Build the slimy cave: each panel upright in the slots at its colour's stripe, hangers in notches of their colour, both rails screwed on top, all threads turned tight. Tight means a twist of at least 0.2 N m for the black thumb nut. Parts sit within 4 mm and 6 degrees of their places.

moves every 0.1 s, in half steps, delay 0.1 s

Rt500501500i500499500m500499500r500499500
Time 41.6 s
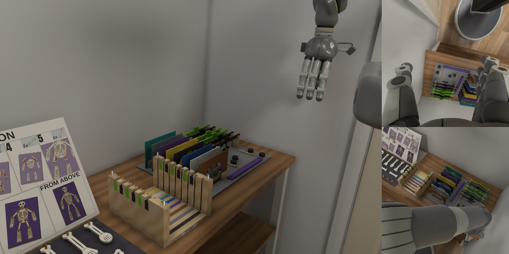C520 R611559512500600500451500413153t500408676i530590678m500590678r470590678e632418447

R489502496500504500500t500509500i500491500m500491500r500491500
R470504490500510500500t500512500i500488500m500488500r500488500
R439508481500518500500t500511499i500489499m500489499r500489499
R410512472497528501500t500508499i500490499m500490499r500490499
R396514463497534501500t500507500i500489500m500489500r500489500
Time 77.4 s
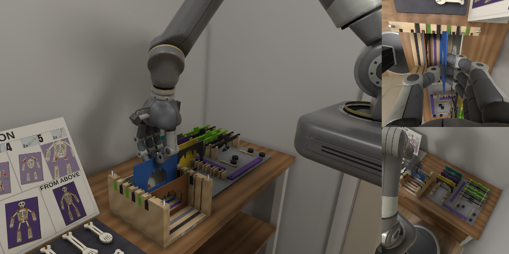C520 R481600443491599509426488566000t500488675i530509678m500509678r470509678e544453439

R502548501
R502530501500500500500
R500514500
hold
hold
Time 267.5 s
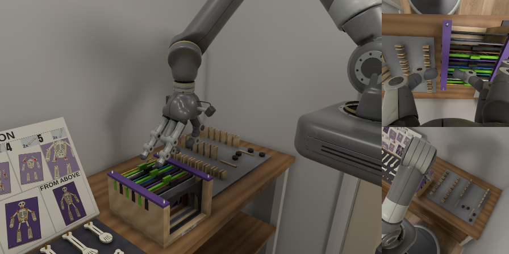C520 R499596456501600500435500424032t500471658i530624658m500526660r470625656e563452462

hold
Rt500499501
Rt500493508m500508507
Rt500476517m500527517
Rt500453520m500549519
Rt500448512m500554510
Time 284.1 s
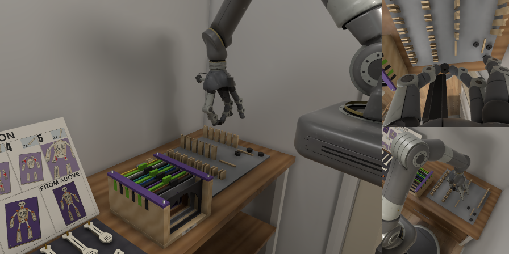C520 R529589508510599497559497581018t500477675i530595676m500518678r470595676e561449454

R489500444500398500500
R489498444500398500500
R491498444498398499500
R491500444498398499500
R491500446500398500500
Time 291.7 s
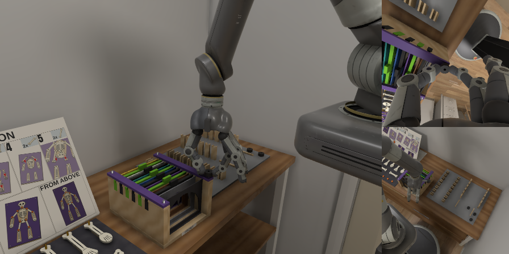C520 R518602440498599489590496456018t500477676i530595676m500518678r470595676e546447409

R501502498500600500500
R501500498500576500500
R500500500500546500500
R500500500500518500500
hold
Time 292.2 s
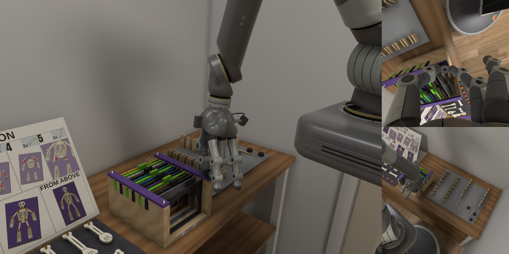C520 R518602440491599493539497408018t500477676i530595676m500518678r470595676e547447404

hold
R497500501501498498500t500507498m500488496
R497500501501496496500t500499500m500499500
R497500501503490497500t500498500m500501500
R497502501503484497500t500497500m500502500
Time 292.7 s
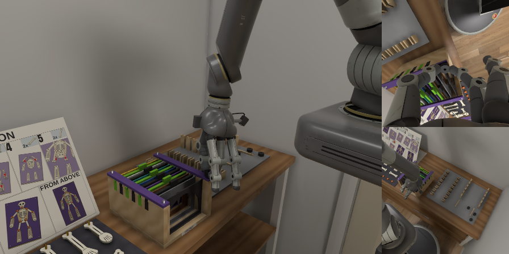C520 R517602440493600493542497409021t500476676i530595676m500520678r470595676e546447402

R500502500502466494500t500496500m500503499
R500500500502442494500t500496500i500508496m500505499r500509496
R500500500503418497500i500517491m500505500r500519490
R500500500505400497500i500520488r500520489
R500500500505394497500i500516489r500516489
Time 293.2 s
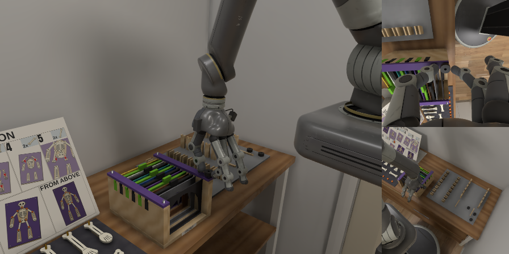C520 R517603440500600494582497442030t500472676i530606671m500525678r470607670e546447404

R498500499505394497500i500514490r500512491
R500500500504392499500i500510492r500509492
R500498500504392501500i500507494r500507494
R502498501502394501500
R500500500502394501500i500502498
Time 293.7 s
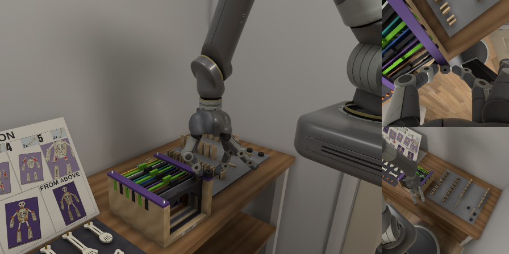C520 R517602440503600501591497541032t500471676i530623658m500526678r470621661e549445410

R500500500500394500500r500503497
R500500500500394500500
R500500500500394500500
R500500500500392500500r500503497
R500500500500394500500
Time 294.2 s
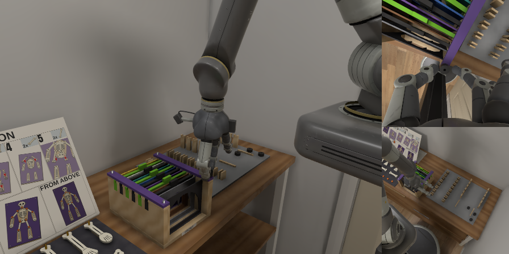C520 R517602440500600504512496599032t500471676i530624657m500526678r470619662e552443419

R500498500500394500500r500503497
R500498500500394500500r500503497
R500500500500394500500r500503497
R500500500499394497500r500503497
R502500501499392497500
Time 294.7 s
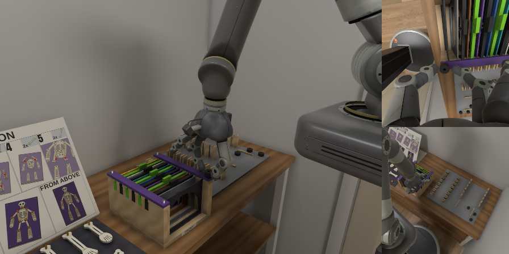C520 R517602440497600502415496553032t500471676i530624657m500526678r470616664e556442430

R501500503500392500500r500505496e518504553
R500500500500394500500
R500500500500394500500
R500500500498394499500r500505496
R502500501498394499500r500505496
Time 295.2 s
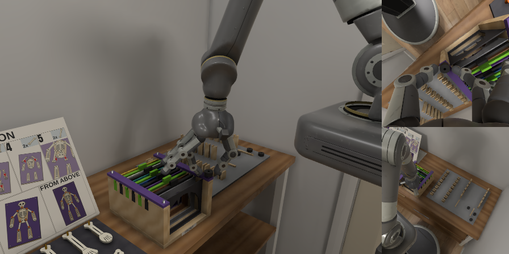C520 R517602440497600499407497463032t500471676i530624657m500526678r470620661e561444443

R500500500500392500500
R500500500500392500500
R500500500500394500500r500502498
R502500501500394500500
R502500501500392500500
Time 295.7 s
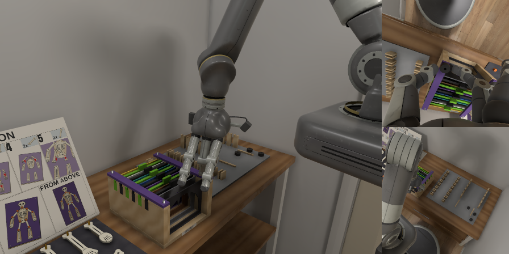C520 R517602440499600497483497401032t500471676i530624657m500526678r470623659e565447455

R500500500500392500500
R500500500501396498500
R500500500500416500500
R500500500500440500500
R500500500500468500500
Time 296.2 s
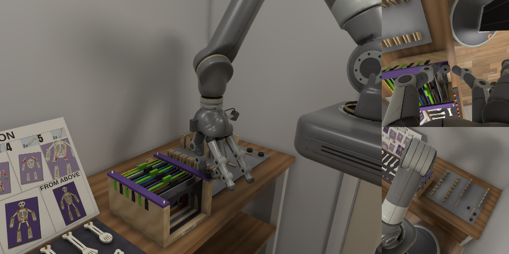C520 R517602440502600497568497427032t500471676i530624657m500526678r470623659e567451463

R500500500
hold
hold
R501500498500502500500t500505500m500495500r500502498
R501500498500504500500
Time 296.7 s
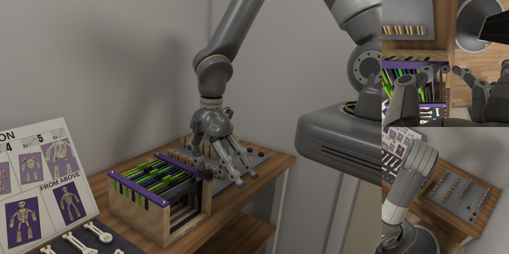C520 R517602440502600498574497433031t500472676i530624657m500526678r470623659e566451463

R500500500500504500500t500505500m500495500
R500500500500504500500t500505500m500495500
R502500501500506500500t500502499m500497499
R502500501500510500500t500506498i500497503m500491497r500500499
R502500501500516500500t500510496i500494505m500485494r500496503
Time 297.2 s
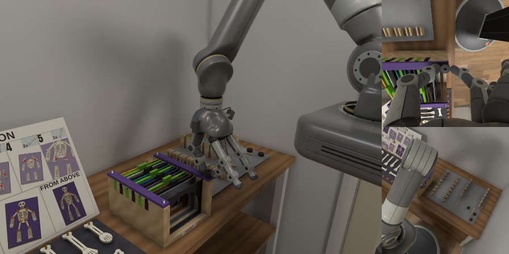C520 R517602440502600498570497428022t500476676i530624657m500521678r470621660e566451463

R500500500500522500500t500511496i500493506m500483494r500493506
R500500500500540500500t500512496i500492506m500483494r500493505
R500500500500560500500i500492506r500495504
R500500500500580500500i500492506r500496503
R500500500500596500500i500492505r500494504
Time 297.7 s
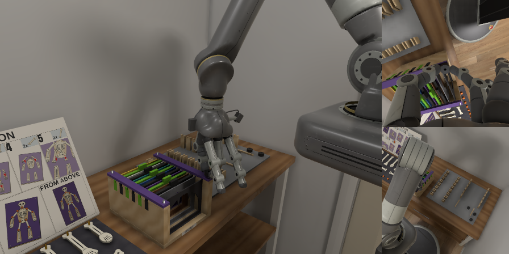C520 R517602440501600497529497404019t500477675i530613666m500519677r470611668e565449459

R500500500500606500500i500492505r500496502
R500500500500608500500i500492505r500498501
R500500500500606500500i500492505r500498501
R500500500500606500500i500492505r500495503
R500500500500606500500i500492504
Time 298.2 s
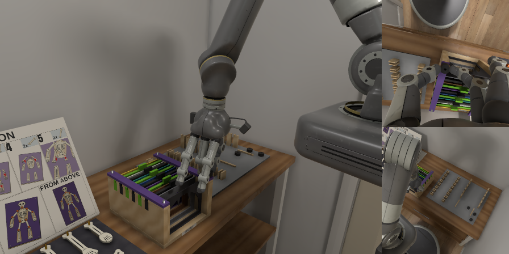C520 R517602440498600498427497432019t500477675i530600674m500520678r470604672e562445448

R500500500500606500500
R498500499500606500500
R500500500500606500500
R500500500500606500500
R500500500500606500500i500499500r500499500
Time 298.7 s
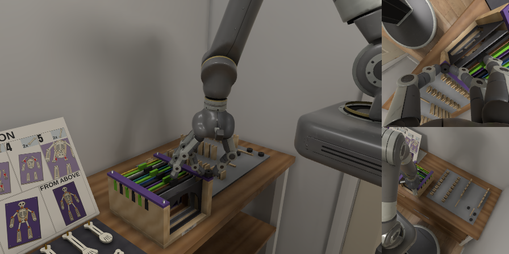C520 R517603440497600501404497527019t500477675i530596676m500519678r470602674e558443436

R500500500500606500500
R500500500500606500500r500498501
R500500500501606498500r500497501
R500500500503606499500
R500500500502606501500
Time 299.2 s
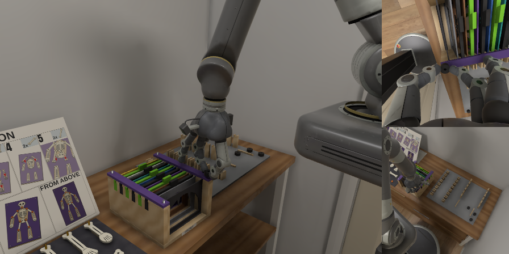C520 R517603440499600503463497593019t500477675i530595676m500519678r470598675e554442424

R500500500500604500500r500496501
R502500501500606500500
R502500501502606501500
R500500500502606501500
R500500500500606500500
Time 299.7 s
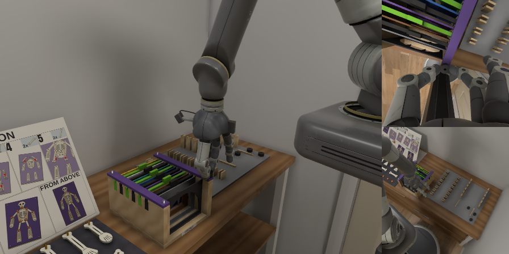C520 R517603440502600503560496580019t500477675i530595676m500519678r470594676e550444414

R502500501500606500500
R500500500500604500500e488508473
R500500500500606500500
R502500501500606500500
R501500498500606500500
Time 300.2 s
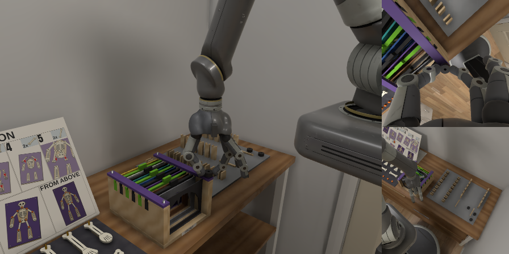C520 R517603440503600500600497492019t500477675i530595676m500519678r470594676e547446406

R501500498500606500500
R501500498500606500500
R501500498501602498500
R501500498501582498500e486520453
R501500498500560500500e488524449
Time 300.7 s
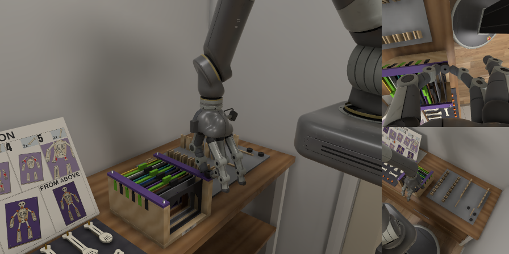C520 R517603440502600497547496412019t500477675i530595676m500519678r470594676e543451394

R500500500500532500500
R500500500500510500500
hold
hold
R501500498500496500500t500506498m500492497e499504491
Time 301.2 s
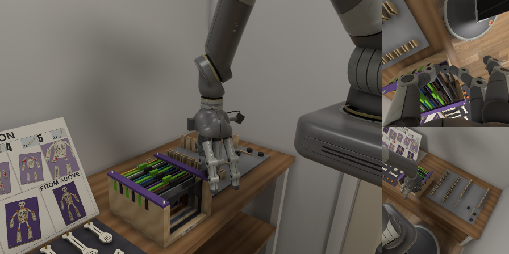C520 R517603440502600497538496408019t500477675i530595676m500519678r470594676e542453390

R501500498500494500500t500501500m500499500e496506486
R501500498500490500500t500498500m500501500e496506486
R500500500500484500500t500497500m500503500e498504493
R500500500500466500500t500497500m500504500
R500500500500442500500t500497500i500502499m500505500r500502499
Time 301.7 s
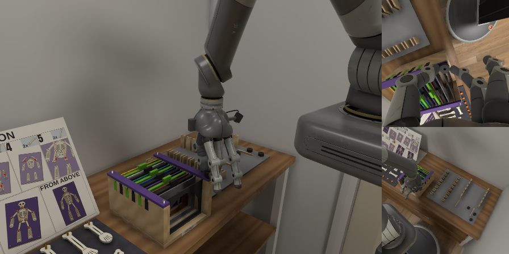C520 R517603440502600497557496418027t500473676i530595676m500523678r470594676e542454389

R502500501500418500500
R502500501500402500500i500510495r500510495
R500500500500394500500i500516491r500515492
R499498502500392500500i500517490r500521488
R499498502500392500500i500515490r500516490
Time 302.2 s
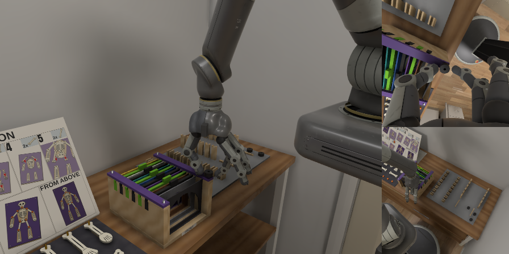C520 R517603440504600500599496489031t500472676i530609668m500526678r470609669e545449399

R502500501500392500500i500512492r500512492
R500500500500392500500i500509493m500501500r500509493
R500500500498394499500i500507494
R500500500498394499500i500504496r500504496
R499500502500394500500
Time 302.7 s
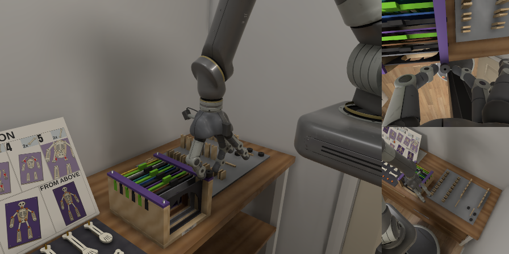C520 R517603440502600503551496586032t500472676i530623658m500527678r470623658e549445409

R500498500500394500500
R500498500500394500500r500501499
R500500500498392499500
R502500501498394499500
R500500500500394500500
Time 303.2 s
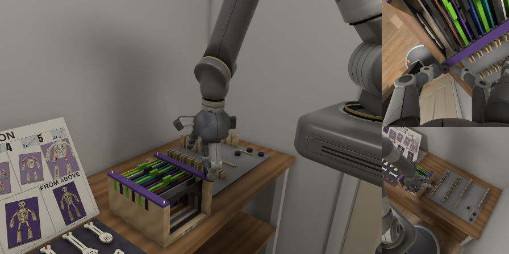C520 R517603440499600503453496588032t500472676i530624657m500527678r470624657e553443420

R500500500500394500500
R500500500498394499500
R500500500498392499500
R500500500500394500500
R500500500500394500500
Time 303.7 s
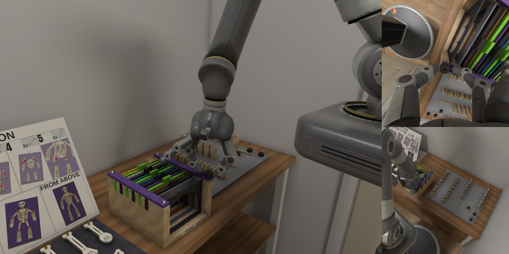C520 R517603440497600501400497504032t500472676i530624657m500527678r470624657e557442432

R500500500498394499500
R501500503498394499500
R502500501500392500500
R501500498500392500500
R500500500498394499500
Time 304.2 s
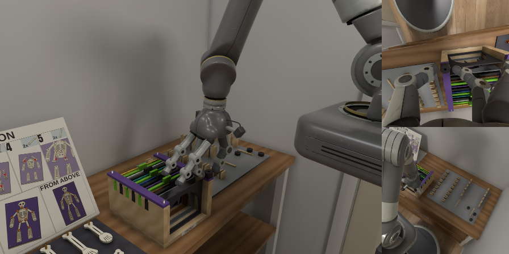C520 R517603439498600498437497422032t500472676i530624657m500527678r470624657e560444444

R499500502498394499500
R502500501500394500500
R503500499500394500500
R501500498500392500500
R499500502500396500500
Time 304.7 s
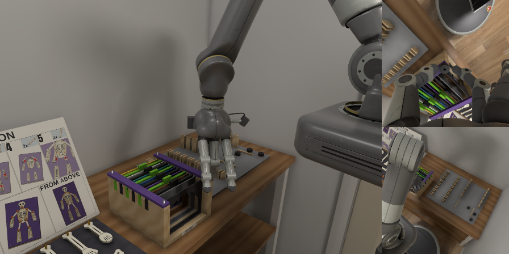C520 R517603440501600497543497410032t500472676i530624657m500527678r470624657e564448455

R499500502500416500500
R500500500500440500500
R501500498500468500500
hold
hold
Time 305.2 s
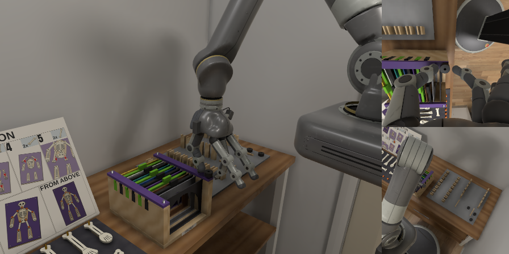C520 R517603440502600498574497433032t500472676i530624657m500527678r470624657e565450460

hold
Rt500505500m500495500
R500500500
R500500500500504500500t500505500m500495500
R500500500500506500500t500505500m500495500
R500500500500506500500t500501500m500498500
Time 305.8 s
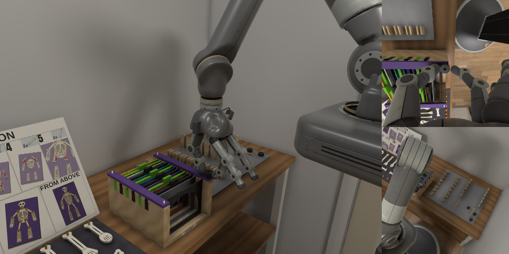C520 R517603440502600498572497431023t500476676i530624657m500522678r470624657e565450459

R501500498500508500500t500504498i500499501m500496498r500499501
R501500498500514500500t500507497i500496504m500490496r500496504
R501500498500524500500t500511496i500493506m500486494r500493506
R500500500500540500500i500492506r500492506
R500500500500558500500t500511496i500492506m500485495r500492506
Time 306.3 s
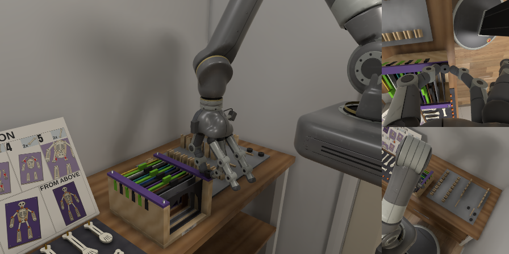C520 R517603440502600497561497420020t500477676i530620661m500519677r470620661e564449458

R501498498500582500500t500512496i500492506r500492506
R501498498500598500500i500492505r500492505
R500500500500604500500i500492505r500492505
R500500500500606500500i500492505r500492505
R501498498500608500500i500492505r500492505
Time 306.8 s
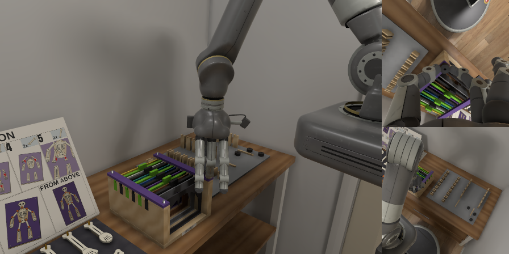C520 R517603440499600497480497402019t500477676i530608669m500519677r470608669e562446449

R501498498500606500500i500492504m500485494r500492505
R501500498500606500500i500491504r500491504
R501500498500606500500i500493504r500493504
R501498498500606500500
R501498498500606500500
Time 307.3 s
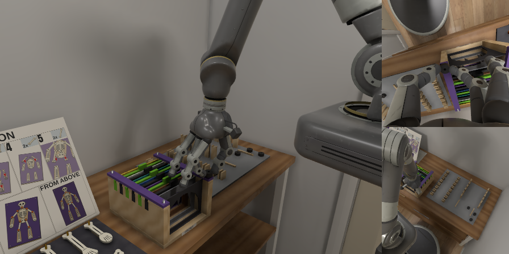C520 R517603440497600499403497476019t500477676i530596676m500519677r470596676e559443438

R498500499500606500500
R498498499500606500500
R499498497500606500500
R499500497501606498500
R498498499503606499500
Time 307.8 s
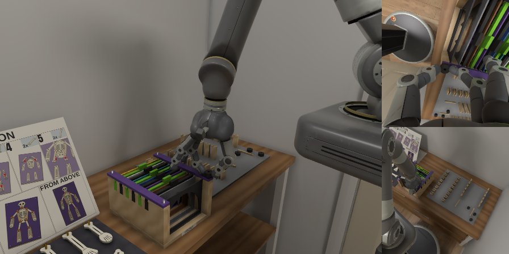C520 R517603440498600502428497570019t500477676i530595676m500519677r470595676e555442426

R500498500502606501500
R500498500502608501500
R500498500500606500500
R498498499500606500500
R500498500500606500500
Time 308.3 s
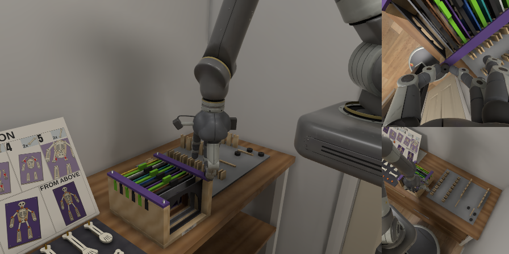C520 R517603440501600503512497599019t500477676i530595676m500519677r470595676e551444415

R500498500502606501500
R500498500502606501500
R500498500500606500500
R500498500500606500500
R501498498500606500500
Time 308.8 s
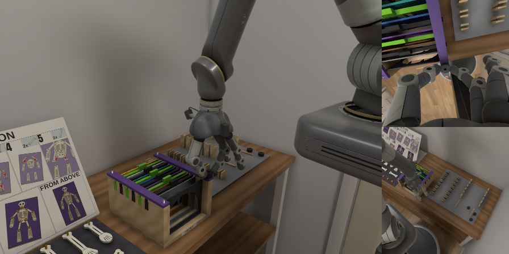C520 R517603440503600501591496541019t500477676i530595676m500520677r470595676e547447404

R501498498500606500500
R500498500500606500500
R500498500501604498500
R501498498501604498500
R501498498502602501500
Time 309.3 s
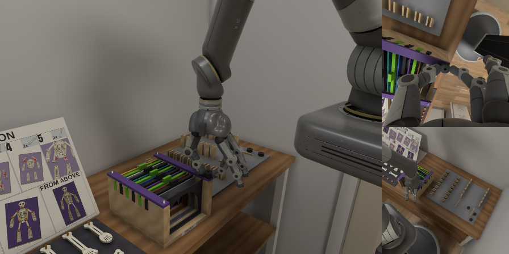C520 R517603440504600498583496444019t500478676i530595676m500520677r470595676e543452393

R501498498502584501500
R500498500500562500500e491520465
R500498500500532500500
R500498500500508500500
Rt500509497i500499500m500487495
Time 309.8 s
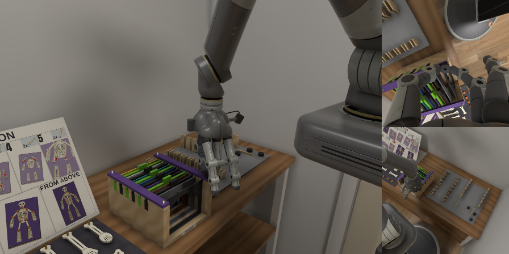C520 R517603439502600497538497408019t500477676i530595676m500520677r470595676e541456386

Rm500486495
Rt500506498m500491497
R500498500500500500500t500504498i500501499m500494498r500500499
Rt500502499m500497499
R500498500500498500500t500501500i500500501m500499500r500501500
R500498500500492500500t500499500i500500501m500501500r500501500
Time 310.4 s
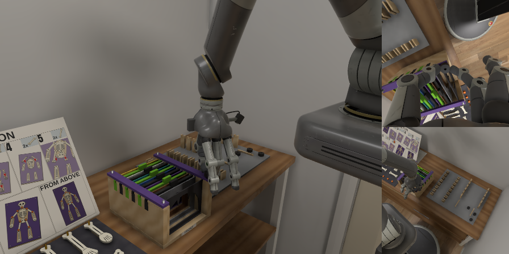C520 R517603439502600497539496408021t500476676i530595676m500521678r470595676e541456386

R502500501500488500500t500498500m500502500
R502500501500476500500t500496500i500499500m500503500
R502500501500456500500m500503500
R500500500500430500500i500507496m500503500r500507497
R500500500500408500500t500498500i500517491r500517490
